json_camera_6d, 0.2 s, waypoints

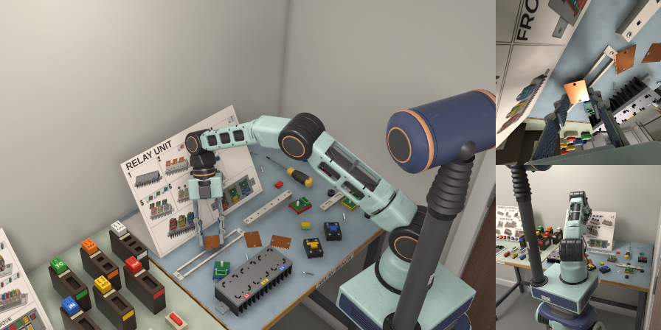R -106 208 1801, 9 97 21, 100 -9 -1, 44. Base. Camera 1382, 4 -76 -65
{"arm": {"position": [-0.106, 0.208, 1.801], "rotation": [-0.013, -0.207, 0.978, 0.996, -0.092, -0.006], "gripper": 0.044}, "base": [0.000, 0.000, 0.000]}

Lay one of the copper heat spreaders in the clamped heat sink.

{"arm": {"position": [-0.093, 0.209, 1.760], "rotation": [-0.122, -0.225, 0.967, 0.984, -0.156, 0.088], "gripper": 0.040}, "base": [0.000, 0.000, 0.000]}
